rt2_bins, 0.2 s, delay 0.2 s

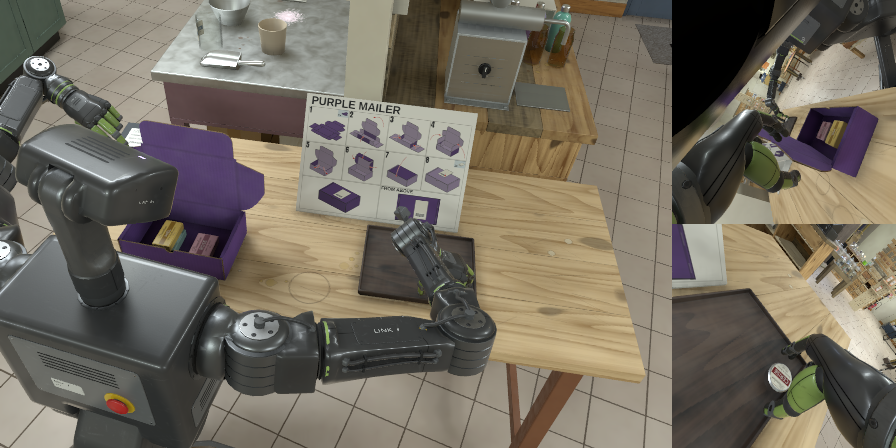R 504 -465 31, -1 -1 -100, 51 -86 1, 82, tips 15 0 125, 23 97 127, 6 97 125, -10 40 66, -21 39 60. L 519 325 216, 15 -53 -83, 48 78 -41, 55, tips 15 -12 124, 24 -82 125, 7 -82 125, -10 -40 67, -21 -39 59. Base. Camera -393 -429 1051, 69 17 -70, 28 -96 5

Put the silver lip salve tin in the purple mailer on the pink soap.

0 128 128 128 128 128 128 51 128 130 128 128 128 128 128 125 128 128 128 128 128 128 128 128 128 128 128 128 128 110 128 128 128 128 128 128 128 128 128 128 128 128 128 128 128 128 128 128
